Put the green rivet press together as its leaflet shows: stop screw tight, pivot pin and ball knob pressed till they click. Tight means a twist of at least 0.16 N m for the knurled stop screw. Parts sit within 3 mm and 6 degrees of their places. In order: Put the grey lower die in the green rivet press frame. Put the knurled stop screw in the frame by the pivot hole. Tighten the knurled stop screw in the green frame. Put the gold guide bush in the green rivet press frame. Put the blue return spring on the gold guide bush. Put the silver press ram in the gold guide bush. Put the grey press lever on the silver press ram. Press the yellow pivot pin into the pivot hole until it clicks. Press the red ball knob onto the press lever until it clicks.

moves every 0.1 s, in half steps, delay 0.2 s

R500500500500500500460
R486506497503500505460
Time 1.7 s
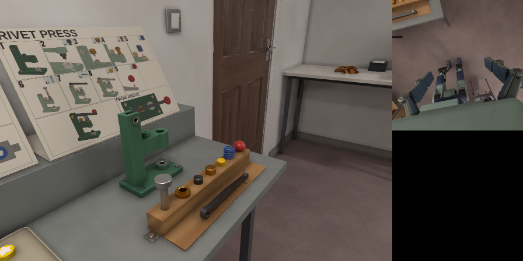C522 R612508392500600500555500584138e650406319

R467516492506500509460
R446528486510500514460
R424536483514502521460
R410542479517502526460
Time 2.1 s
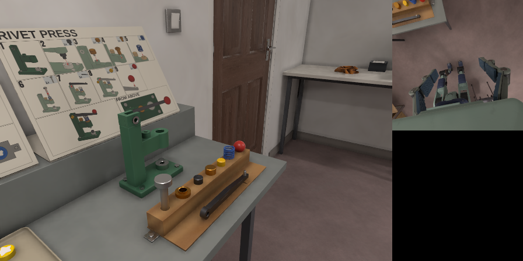C522 R605511390494600504555500584102e650406317

R405546476519502526460
R403546477521502528460
R405544478519500528473
R403546477519500528500
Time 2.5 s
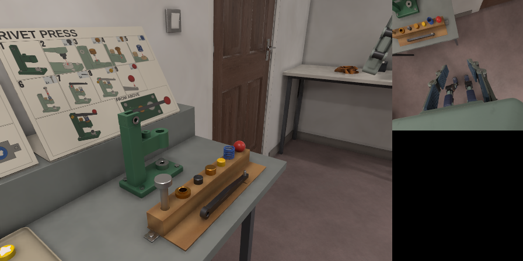C522 R585521385475595518556499583044e649406316

R405546478519500528500
R409544476519500528500
R418540480517502526500
R422538483518502524500e462524558
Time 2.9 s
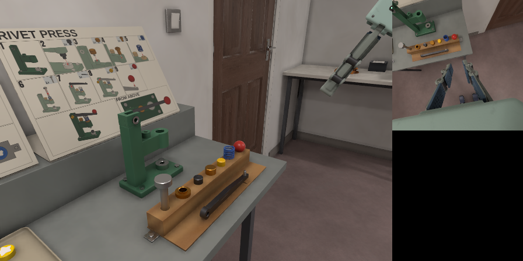C522 R564531380457585531556499583032e641408320

R412538479517502526500e446534561
R401542473517500528500
R401546475519500528500
R401546475519500530500
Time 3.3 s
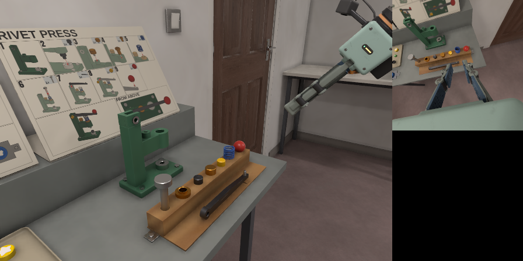C522 R545540376443571542558499581032e629416332

R405544476519500528500
R403546475519500528500
R405546478519500528500
R408552480517500526500
